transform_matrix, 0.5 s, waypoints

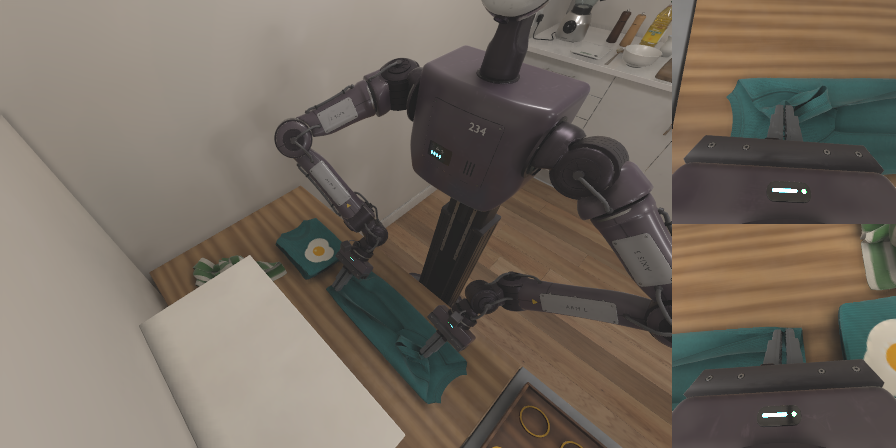R 385 -126 839, 70 -3 -71, -4 -100 0, 6. L 345 190 853, 70 -10 -71, -14 -99 0, 2. Base. Camera 712 280 1725, -42 -51 -75, -75 66 -3
right matrix: 0.709 -0.043 0.704 0.385 -0.031 -0.999 -0.030 -0.126 0.705 0.000 -0.709 0.839; gripper: 0.006
left matrix: 0.698 -0.142 0.702 0.345 -0.100 -0.990 -0.101 0.190 0.709 0.001 -0.705 0.853; gripper: 0.002
base: 0.000 0.000 0.000

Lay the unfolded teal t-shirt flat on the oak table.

right matrix: 0.706 -0.043 0.707 0.375 -0.029 -0.999 -0.032 -0.126 0.708 0.003 -0.707 0.839; gripper: 0.020
left matrix: 0.700 -0.141 0.701 0.337 -0.098 -0.990 -0.101 0.190 0.708 0.002 -0.706 0.854; gripper: 0.019
